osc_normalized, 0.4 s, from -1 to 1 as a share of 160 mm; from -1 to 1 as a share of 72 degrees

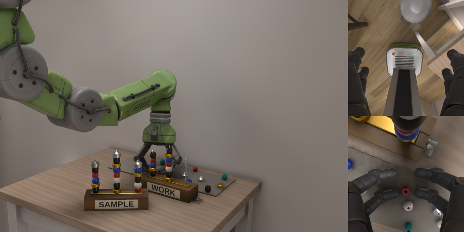R 369 -529 832, -14 5 -99, 30 95 0, 23, tips 18 -19 131, 18 20 130, -18 19 131, -18 -20 130. L 459 -10 987, 0 0 -100, 0 -100 0, 126, tips 18 74 147, 18 -74 147, -18 -74 147, -18 74 147. Base. Camera -658 -377 1253, 96 -18 -23, -18 -98 3

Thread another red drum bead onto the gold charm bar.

[0.002, 0.001, -0.034, 0.000, 0.000, 0.000, 0.86, 0.000, 0.024, 0.000, 0.000, -0.040, 0.000, 0.000, -0.039, -0.001, 0.000, 0.034, 0.001, 0.000, 0.000, 0.000, 0.000, 0.000, 0.000, -1.00, 0.000, 0.000, 0.000, 0.000, 0.000, 0.000, 0.000, 0.000, 0.000, 0.000, 0.000, 0.000, 0.000, 0.000, 0.000]
